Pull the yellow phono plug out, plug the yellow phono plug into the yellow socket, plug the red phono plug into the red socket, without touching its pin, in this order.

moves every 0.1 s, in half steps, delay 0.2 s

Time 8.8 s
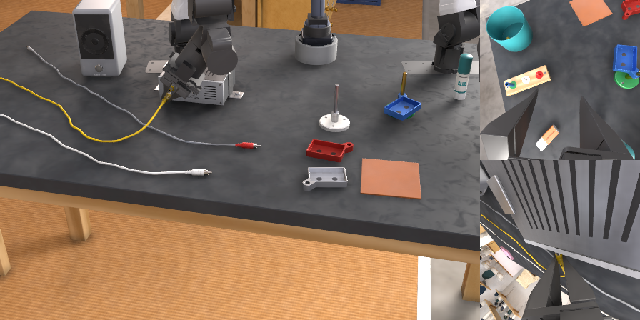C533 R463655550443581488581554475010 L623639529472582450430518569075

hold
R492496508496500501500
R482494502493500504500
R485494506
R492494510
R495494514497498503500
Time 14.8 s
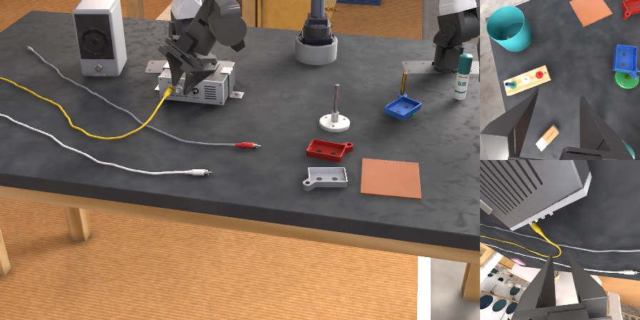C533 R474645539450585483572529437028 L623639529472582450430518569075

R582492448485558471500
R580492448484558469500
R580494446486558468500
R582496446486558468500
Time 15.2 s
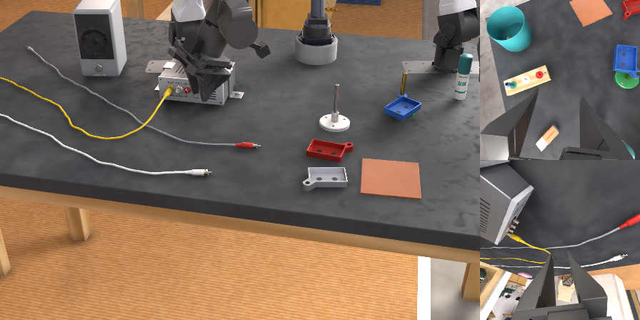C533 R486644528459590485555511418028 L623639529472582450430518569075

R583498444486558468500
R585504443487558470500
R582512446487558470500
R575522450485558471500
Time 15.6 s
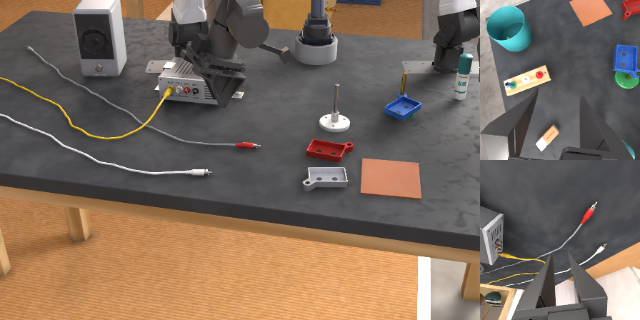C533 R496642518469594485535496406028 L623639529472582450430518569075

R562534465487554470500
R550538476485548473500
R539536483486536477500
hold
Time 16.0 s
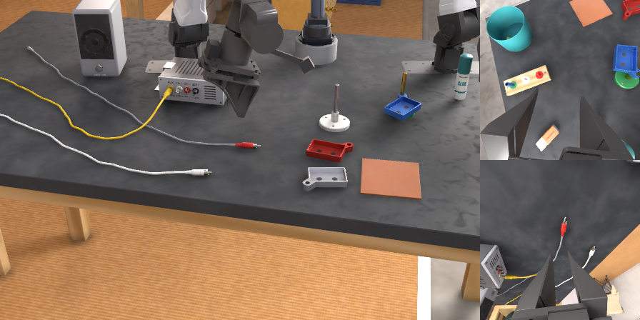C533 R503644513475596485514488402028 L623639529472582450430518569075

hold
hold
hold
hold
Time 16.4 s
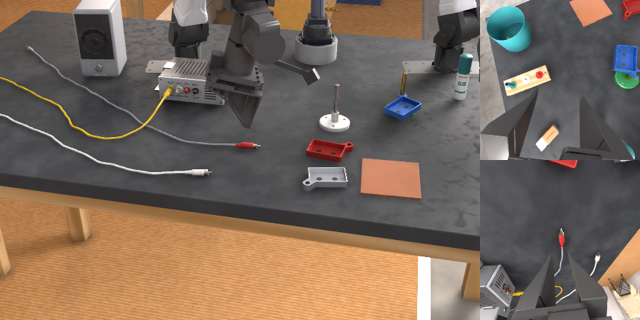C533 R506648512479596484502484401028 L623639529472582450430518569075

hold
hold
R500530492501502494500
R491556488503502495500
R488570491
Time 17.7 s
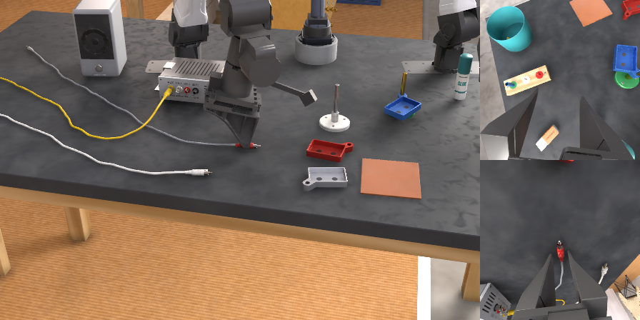C533 R505659512480597485500485401028 L623639529472582450430518569075

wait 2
R511524504503502497472
hold
R511524502
hold
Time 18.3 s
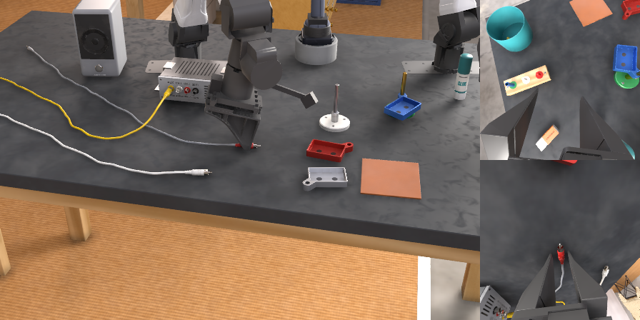C533 R505660512480597485500485401012 L623639529472582450430518569075

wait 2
R507504504509488504500
R503486505512472509500
R498472509518458516500
R490460517521448520500
R474464529524442525500
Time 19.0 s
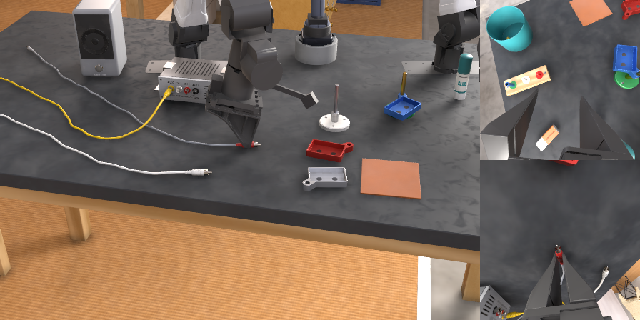C533 R506659512479597486503486401010 L623639529472582450430518569075

R455478545527440529500
R441492557528438532500
R430496560526436533500
R423494559524436531500
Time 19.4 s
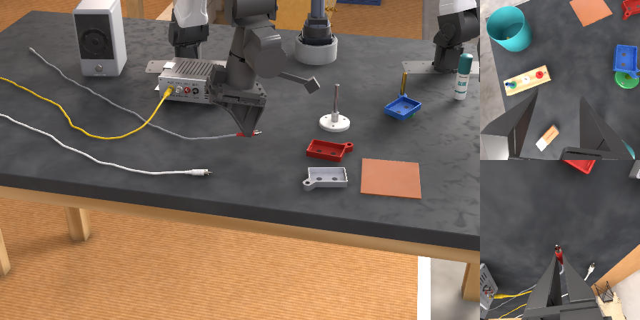C533 R503653514474596487530495405010 L623639529472582450430518569075

R416492561521436530500
R414482553517436529500
R416474544512438526500
R418476538510436526500
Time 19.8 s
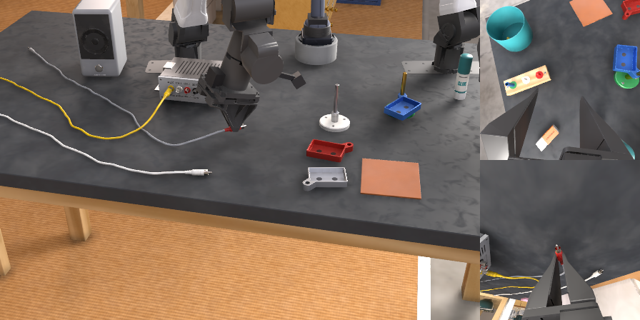C533 R494655523465593492554512417010 L623639529472582450430518569075

R421480533508436525500
R420486529508436525500
R422486525506436527500
R423484520506438527500
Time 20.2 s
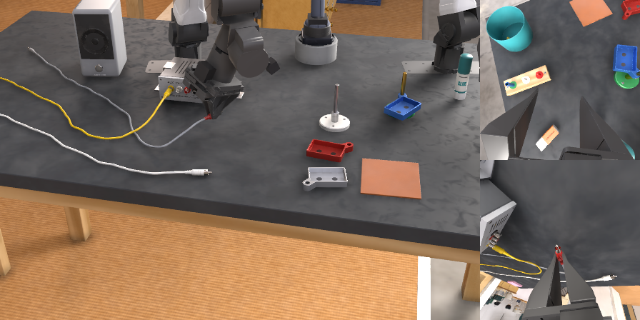C533 R484653531459590489572525436010 L623639529472582450430518569075

R428484519504438528500
R440488522504442524500
R453492529503448522500
R467500536502460516500
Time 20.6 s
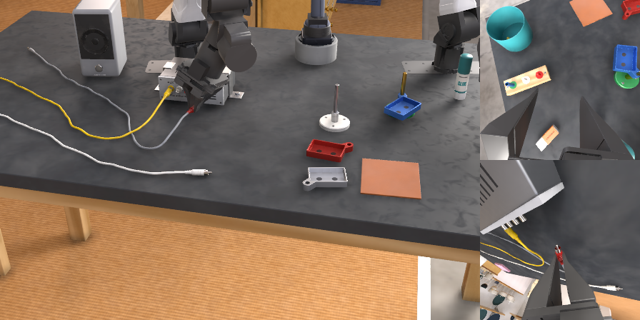C533 R476653536454587484582536456010 L623639529472582450430518569075

R478506538501472512500
R485504541500484508500
R489502540502492508500
R492496527
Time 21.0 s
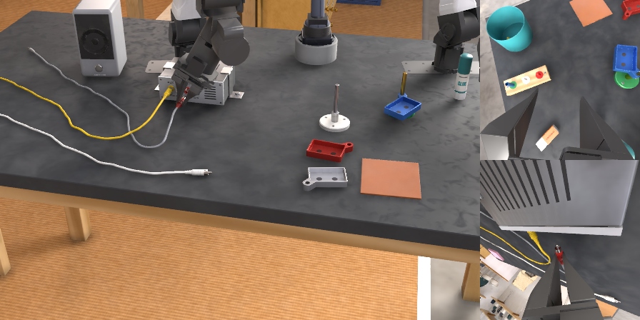C533 R471654543451585480586543472010 L623639529472582450430518569075

R493494514
hold
hold
R493494506
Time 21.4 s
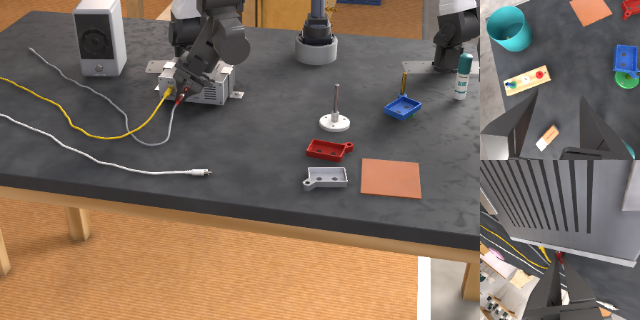C533 R471654547450585481586545475010 L623639529472582450430518569075

R493494506497500503500
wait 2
R502494500490500500500
R507492496485498499500
R506492507490498500500
R502494518496500501500
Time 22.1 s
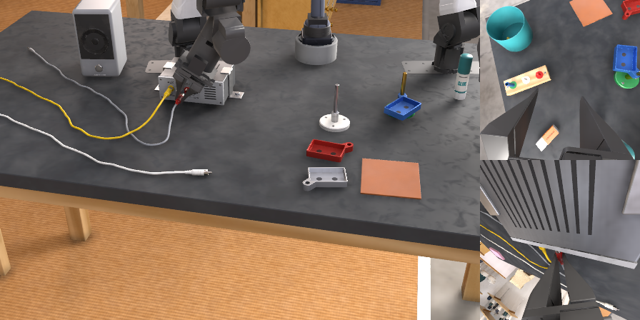C533 R471654548451585480586544475010 L623639529472582450430518569075

R498496519499502502500
R499496521500502502500
R500498525502502501500
R501498529
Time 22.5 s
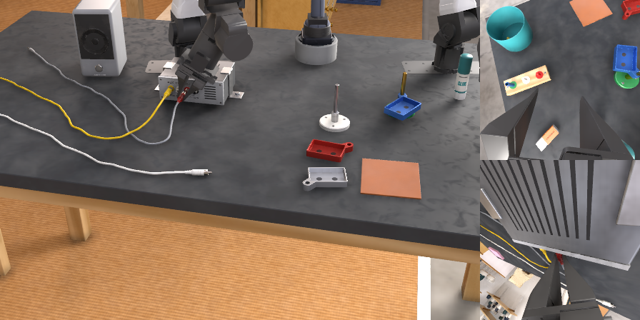C533 R472654549451585479586544476010 L623639529472582450430518569075

R500500537508502498500
R500500545510502498500
R500502543512502497500
hold
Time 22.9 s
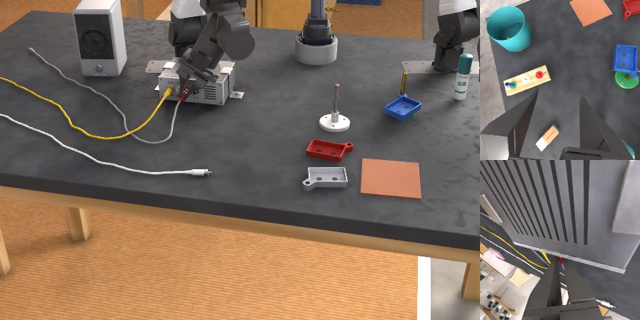C533 R473654550452585479587543475010 L623639529472582450430518569075

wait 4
R497502577529500499500
R496502614545502498500
R491496648561502498500
R484490678578506500500
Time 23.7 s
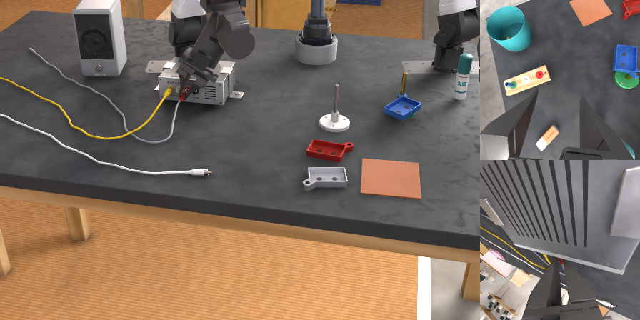C533 R473654551453586479587542476010 L623639529472582450430518569075

R477480709595508502500
R473468736610510503500
R470458758620510505500
R467450773628512505500
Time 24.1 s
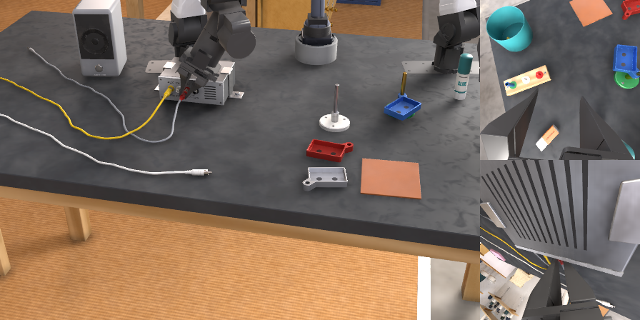C533 R475655552454587480588541476010 L623639529472582450430518569075

R464446767625512508500
R464446759623512508500
R465456726609508507500
R467470691592506507500
R471480657576504507500
R475490623561502506500
R482494588545500506500
R486498555528498506500
R491498523512498506500
R494496491495498505500
R497494468485498506500
R499492451476500504500
R500494449474498504500
R501494451
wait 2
R501494452476498504514
hold
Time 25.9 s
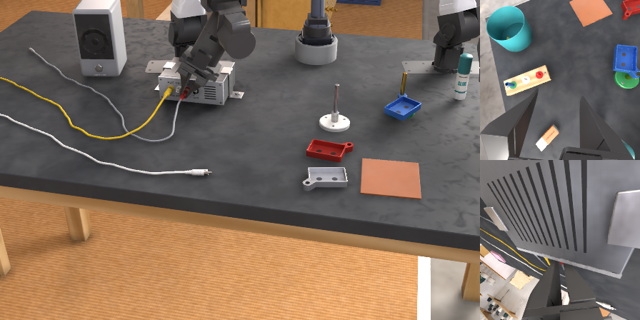C533 R473654552452585480586543474011 L623639529472582450430518569075

hold
hold
R505486486497498503500
R511470504511500502500
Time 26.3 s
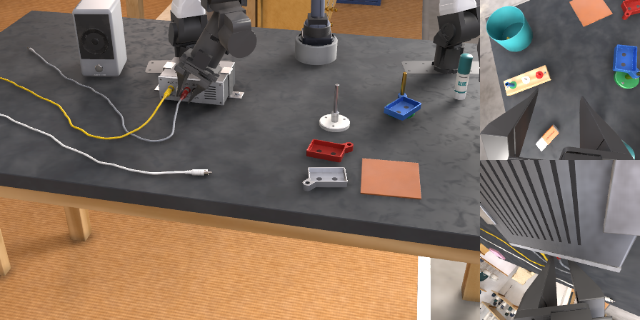C533 R473654548451583474586542471024 L623639529472582450430518569075

R517448512521500501526
R521428518527500502500
R516418517
R501410506521502503500
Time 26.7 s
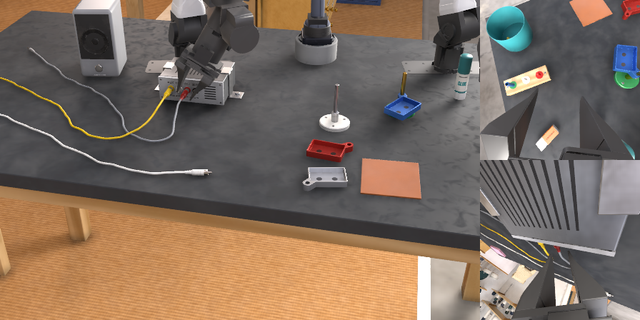C533 R475649546451584475587542473049 L623639529472582450430518569075

R492420502515502505500
R490444502
R490470511
hold
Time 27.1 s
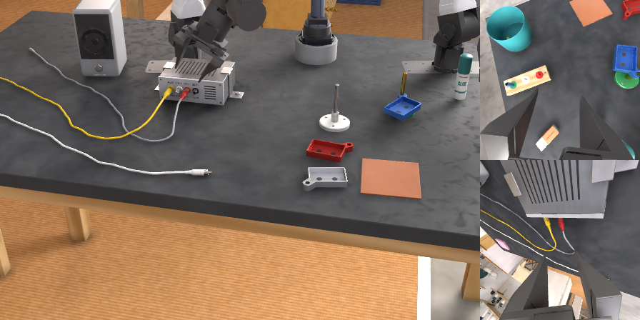C533 R476636544451584477586543473050 L623639529472582450430518569075

hold
hold
hold
hold
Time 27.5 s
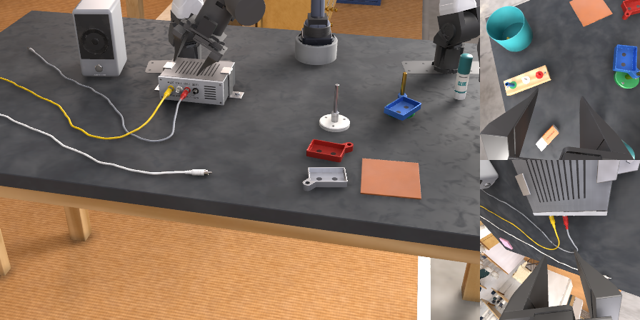C533 R475635545450584480586545475050 L623639529472582450430518569075

hold
hold
hold
hold
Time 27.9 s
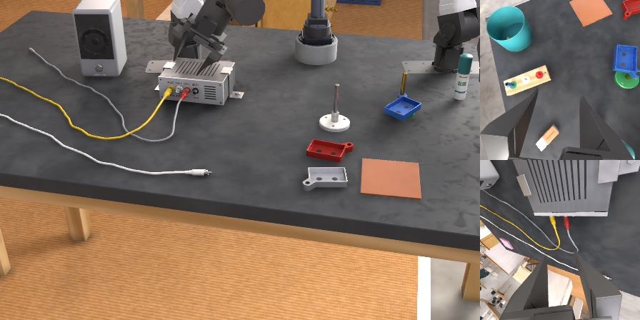C533 R475635545450584480586545475050 L623639529472582450430518569075

hold
hold
hold
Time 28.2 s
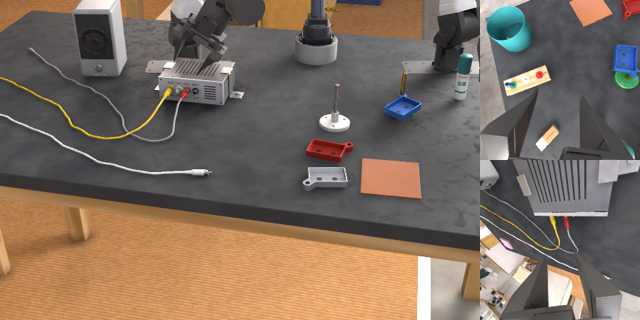C533 R475635545450584480586545475050 L623639529472582450430518569075

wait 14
R499498502
done
